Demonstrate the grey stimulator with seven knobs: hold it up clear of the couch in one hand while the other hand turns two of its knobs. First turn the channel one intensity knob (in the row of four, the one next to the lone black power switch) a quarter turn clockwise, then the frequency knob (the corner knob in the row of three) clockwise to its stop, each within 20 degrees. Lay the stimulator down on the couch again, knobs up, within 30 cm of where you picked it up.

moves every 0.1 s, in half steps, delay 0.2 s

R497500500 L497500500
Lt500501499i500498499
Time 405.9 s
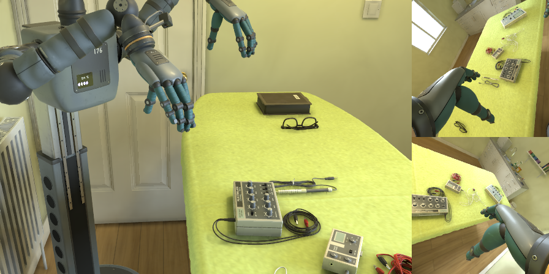C524 R487577441500600500576500435096t515488623i521606624m504606625r487607622l472604602e411561439 L521560520500600500424500565096t515512623i521394624m504394625r487393622l472396602e486522601

Lt500508497i500491496m500495498r500498499
L496498501t499515492i500484491m500490494r500492495l499495497
Lt501520487i500479485m500482487r500485490l499489492
Lt501516487i500484488m500482486r500483488l498483485
Lt499509491i500490490l499487488
Lt499505495m500494495r500492494
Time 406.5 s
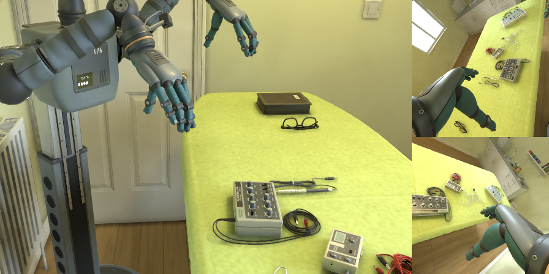C524 R487577440500600500576500435096t515488623i521606624m504606625r487607622l472604602e411561439 L521560519500600500424500565096t515527616i521380617m504383619r487385616l471390599e486522601

Lt500501498r500495495l499496495
Ll499497496
Rm500498500
Ri498500500m500481499r500489501l500498501
Ri496500500m500456485r500458494l502476507
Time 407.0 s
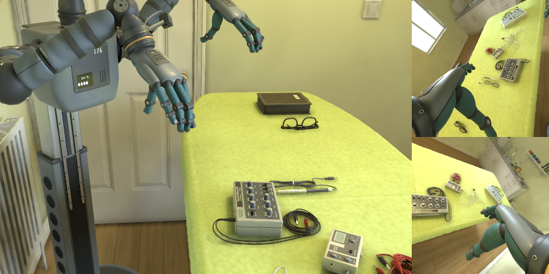C524 R487577441500600500576500435096t515488623i521606624m504606625r487607622l472604602e411561439 L521560519500600500424500565096t515536606i521370607m504370608r487370605l470377586e486522601

Ri495500500m502446462r502437467l506446496
Rm502461457r503452448l507440467
Ri498500500m502484471l505464455
Rl501491467
Rm500499494l500501485
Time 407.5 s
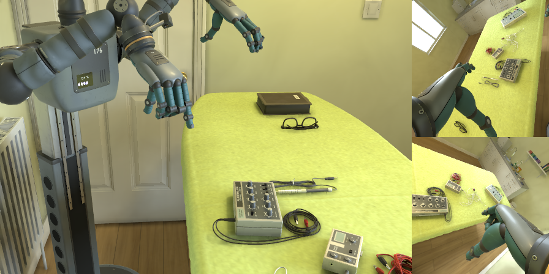C524 R487577441500600500576500435073t515488623i516604624m506547590r489542589l477547595e411561439 L521560519500600500424500565096t515536606i521370607m504370608r487370604l469376585e486522601

Rm500500495r500500498l500501496
Rr500500496l500501497e497490500
Rr500500498e489472500
R496498501r500500498e483466500
Re484464502
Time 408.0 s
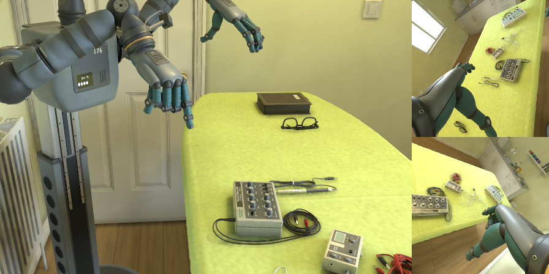C524 R487577441500600500576500435072t515488623i515606624m506543574r490540569l479539561e411560438 L521560519500600500424500565096t515536606i521370607m504370608r487370604l469376585e486522601

Re483464503
Re486464506
Re487464507
R499498501501500499500t500503501i500498501e489466509
R500500508507496499500t500508502i500492502e490482504
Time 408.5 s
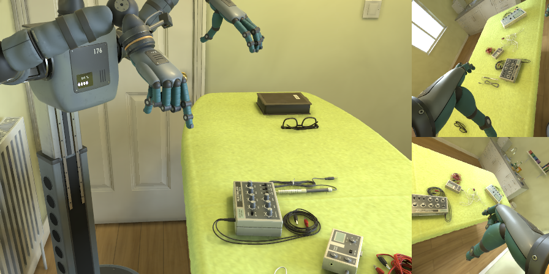C524 R487577441500600500576500435072t515488623i515606624m506543574r490540567l478539559e406550439 L521560519500600500424500565096t515536606i521370607m504370608r487370604l469376585e486522601

R500502517516490496500t500511501i500488501
R503506528528482491500t500512500i500489500
R506508540539474488500t500510500i500493499
R506504545548472488500t500510500i500492500
R506500548552474487500t500512500i500488500
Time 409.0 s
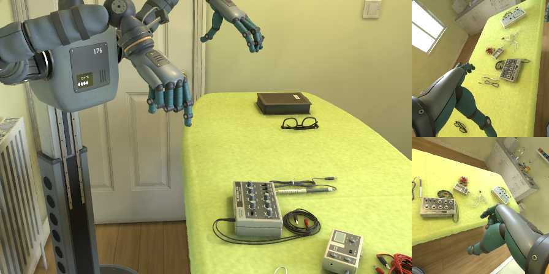C524 R488578445503599513581505442053t515500625i515592626m506543574r490540567l478539559e402547439 L521560520500600500424500565096t515536606i521370607m504370608r487370604l469376585e486522601

R505496547555478487500t500511500i500489500
R502494544559482488500t500510500i500490500
R500488542561486489500t500509500i500488500
R499484538561490489500t500509500i500488500
R499480533559494491500t500510500i500494500
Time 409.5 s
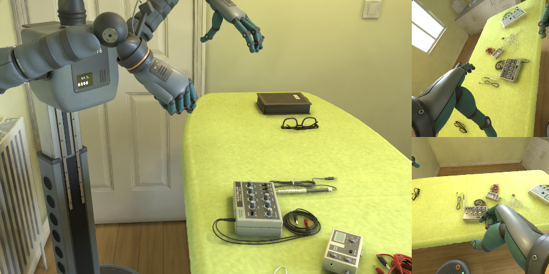C524 R490577459506580560593517468029t515516625i515577626m506543574r490540567l478539559e401559436 L521560519500600500424500565096t515536606i521370607m504370608r487370604l469376585e486522601

R499478527561496492500t500503499i500495499r500500499
R499476524561498495500t501515496i502482495m500500498r500500498l501500498
R502476518561502498500t500501500i500498500m500500501r500500499l501500500
R503474511562506499500t501510498i501492498m500500499r500501499l500500499
R503474506562508502500t499496502i498508502m500500501r500500501l500500501
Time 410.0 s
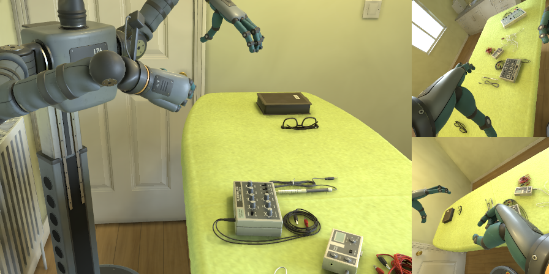C524 R491570469506533594596523486008t516529623i516560624m506543573r490540566l479539559e401572435 L521560519500600500424500565096t515536606i521370607m504370608r487370604l469376585e486522601

R501476499561510504500r500500501
R503480494561512506500t499495501e487536504
R507482490558514509500i500503500
R508486486558516512500
R510490482557518514500i500501500
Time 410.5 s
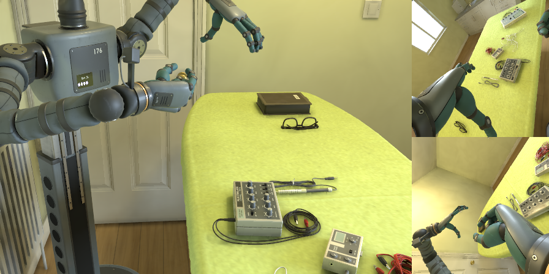C524 R493561469515475596595532494009t515530625i515563625m506543574r490540566l479539559e398584436 L521560519500600500424500565096t515536606i521370607m504370608r487370604l469376585e486522601

R510492479557518516500
R510498476555520518500
R510504473554520519500
R510510473554520522500
R510514473553522526500
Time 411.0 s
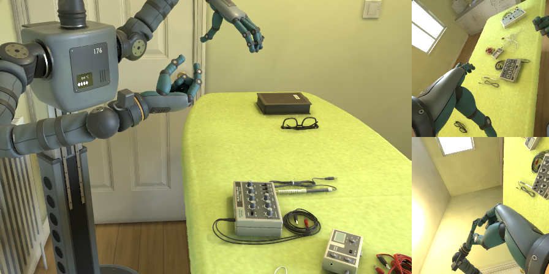C524 R497557462536434566588547499010t515529624i515564625m506543574r490540566l479539559e392592438 L521560519500600500424500565096t515536606i521370607m504370608r487370604l469376585e486522601

R510520473551522528500
R510524473550520529500
R505530474548520531500
R503532477548520533500
R503538480546518536500e496462487
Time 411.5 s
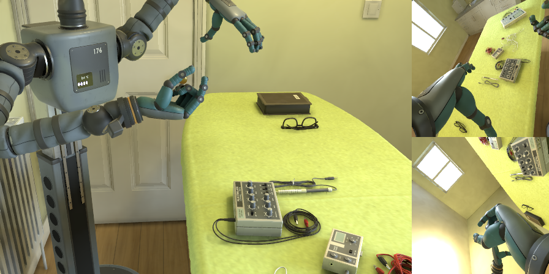C524 R501561453563424518575565512010t515529624i515564625m506543574r490540566l479539559e387592438 L521560519500600500424500565096t515536606i521370607m504370608r487370604l469376585e486522601

R500540483544518538500
R496544487544518541500
R493546490544516541500
R490548496543514542500
R489546500543512542500
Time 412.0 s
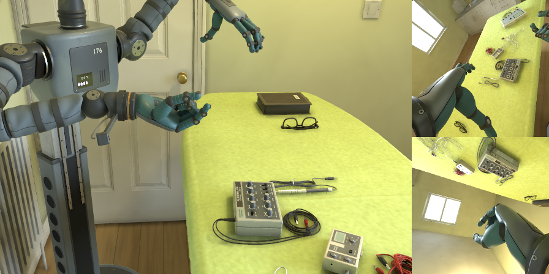C524 R503573445585452476553578532010t515529624i515564625m506543574r490540566l479539559e386582435 L521560519500600500424500565096t515536606i521370607m504370608r487370604l469376585e486522601

R484546504543510545500
R482546507542510546500
R478544514542508546500
R473544519542504546500
R471540522540502548500
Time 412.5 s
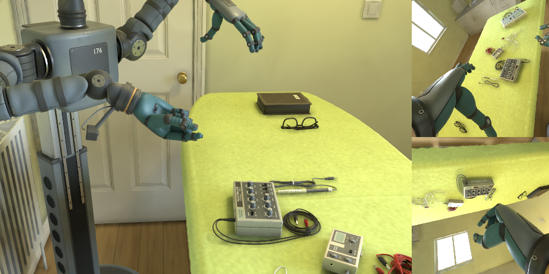C524 R500589444590504456526576559010t515529624i515564625m506543574r490540566l479539559e389571434 L521560519500600500424500565096t515536606i521370607m504370608r487370604l469376585e486522601

R471536524540500548500
R469530526539500543500
R471524524534498539500
R478518520526498531500
R485512513517500520500
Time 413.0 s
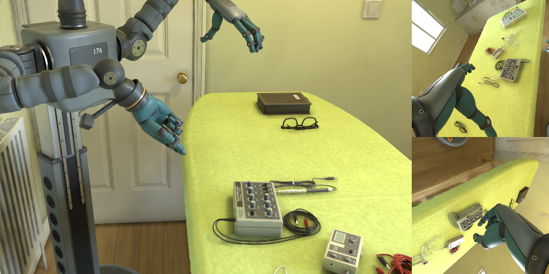C524 R492601450575557466498554584010t515529624i515564625m506543574r490540566l479539559e396568434 L521560519500600500424500565096t515536606i521370607m504370608r487370604l469376585e486522601

R490506507507500510500
hold
R499498501500500500500
hold
hold
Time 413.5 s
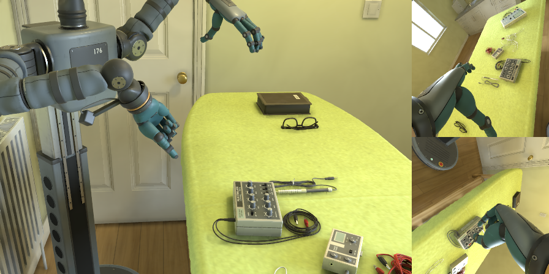C524 R488605454564573476489540591010t515529624i515564625m506543574r490540566l479539559e399568435 L521560519500600500424500565096t515536606i521370607m504370608r487370604l469376585e486522601

L499498501499500499500
L501494501496500499500
L506486503491500497500
L510480501487500496500
L514474503482502496500
L520468508477500495500
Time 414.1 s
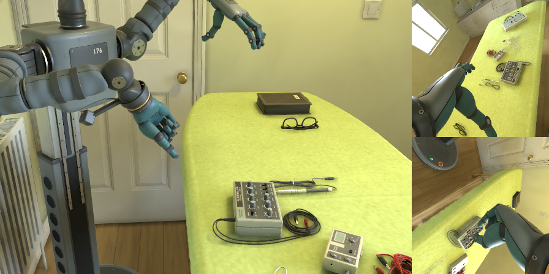C524 R488605454565572476489540591010t515529624i515564625m506543574r490540566l479539559e399568435 L523558519501600495424504565096t515536606i521370607m504370608r487370604l469376585e486523602

L530466518474494495500e512532525
L544474535476486499500
L557490556476476505500
L566508570477466509500e500548540
L567524577476464513500e499550538
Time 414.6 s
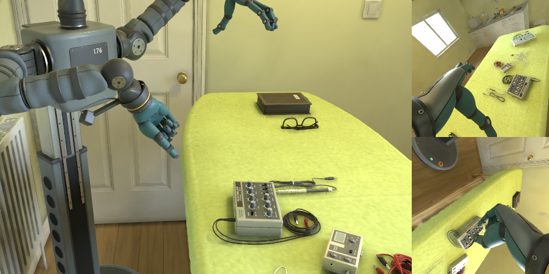C524 R488605454565572476489540591010t515529624i515564625m506543574r490540566l479539559e399568435 L532551524505596474420520556096t515536606i521370607m504370608r487370604l469376585e488531610

L564536574476464516500e503556534
L562550569476464519500e507564527
L556564557478466523500e512572520
L550576540476470524500e514572511
L543586522478474526500e517572503
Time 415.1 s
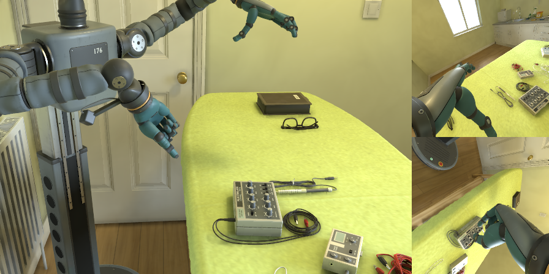C524 R488605454565572476489540591010t515529624i515564625m506543574r490540566l479539559e399568435 L551561543503588453404515522096t515536606i521370607m504370608r487370604l469376585e489548620

L533594501480478526500
L522598477483482526500
Re503502500 L511598455485488524500e532576467
L501594436489492523500e536590452
L489586417495496523500e539572443
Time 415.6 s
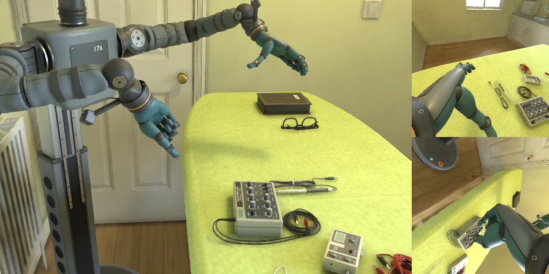C524 R489604454565572476489540591010t515529624i515564625m506543574r490540566l479539559e399567435 L562585543494577437400491500096t515536606i521370607m504370608r487370604l469376585e494567620

L481574411500498520500e536544440
L472568411503500517500e533536437
L466560408504504513500e532526433
L464550406509504508500e530518429
L461540409510504504500e529508428
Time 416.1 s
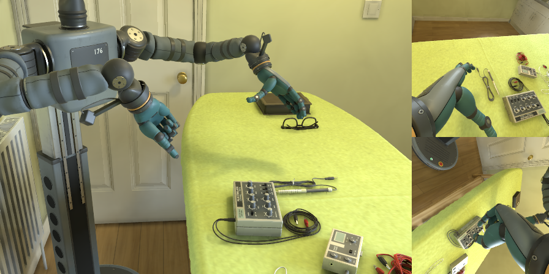C524 R488605454565572476489540591010t515529624i515564625m506543574r490540566l479539559e399568435 L557607519480573434404472498096t515536606i521370607m504370608r487370604l469376585e503583606

L459532413511506500500e525504429
L461524417513508496500e522496429
L462516424511506491500e519486432
L465510433511506489500e515484436
L468506441513506487500e512480439
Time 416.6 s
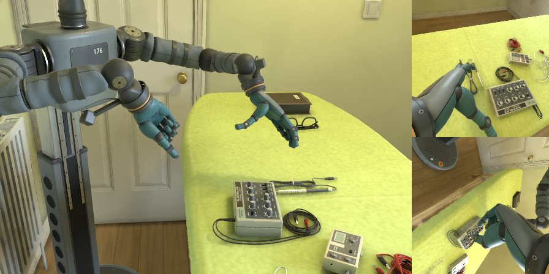C524 R488605454565573476489540591010t515529624i515564625m506543574r490540566l479539559e399568435 L547617495476579444404472501096t515536606i521370607m504370608r487370604l469376585e511585587

L473502448511504486500e509476442
L477496455510504484500e505478449
L480496463507504484500e502482455
L484494470505504486500e501482462
L487494476505504486500e501478465
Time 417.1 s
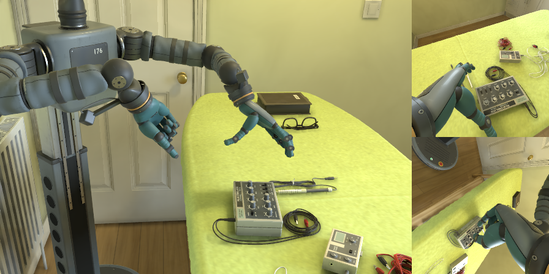C524 R488605453565572476489540591010t515529624i515564625m506543574r490540566l479539559e399568435 L541618480485587453401485503096t515536606i521370607m504370608r487370604l469376585e513579572

L490494482506502489500e500482469
L493494485503500491500e498488476
L496496490501500493500e498492482
L496496496501502496500
hold
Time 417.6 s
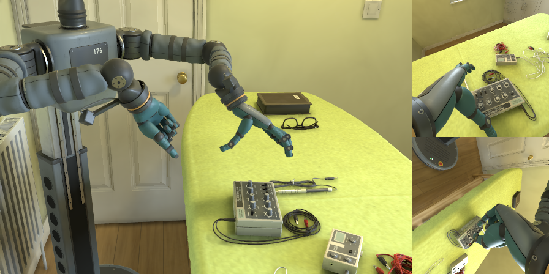C524 R488605453565572476489540591010t515529624i515564625m506543574r490540566l479539559e399568435 L539617474494590457400495504096t515536606i521370607m504370608r487370604l469376585e514573564

hold
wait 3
L496498504
hold
hold
hold
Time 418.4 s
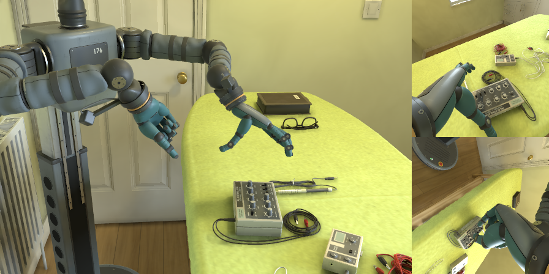C524 R488605453565572476489540591010t515529624i515564625m506543574r490540566l479539559e399568435 L538617474495591458400497505096t515536606i521370607m504370608r487370604l469376585e514573564

L499512499t500497504i500504503m500503503r500503504l501501502
L499530496t500495504i500505503m500502501
L497552492t500499501i500503502m500501501r500501501
L496570487t500497502i500503502m500501501r500501501
L497580486499498499500t500489507i500507504m500504502
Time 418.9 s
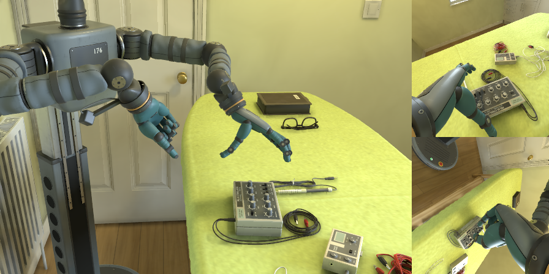C524 R488605453565572476489540591010t515529624i515564625m506543574r490540566l479539559e399568435 L538621473495591458400497505096t515533609i521374610m504372610r487372607l470378587e513574563

L496578487t500499500i500501500m500501500e490534473
L496566490t500504498i500497499m500500501
L497548494
L497530500i500498499
L496514501
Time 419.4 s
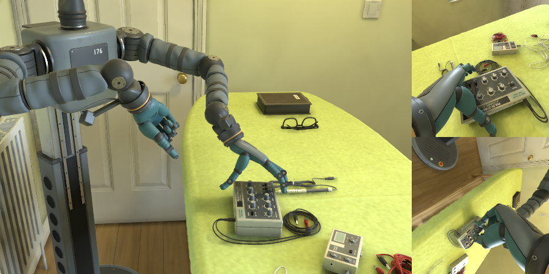C524 R488605453565572476489540591010t515529624i515564625m506543574r490540566l479539559e399568435 L538641469495591458400497504096t515531611i521375611m504373611r487373608l470378587e511584558

L497506503
hold
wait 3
R497500503
R496500504
hold
